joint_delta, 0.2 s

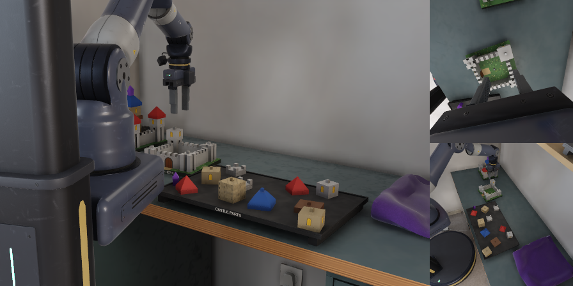R joints -2 63 48 0 69 -72, 678 25 907, 1 1 -100, 96 -27 1, 52. Torso joints 527. Base. Camera -829 -440 1202, 94 22 -25, 23 -97 1

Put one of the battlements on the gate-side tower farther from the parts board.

R531447608502450483500 B500500500
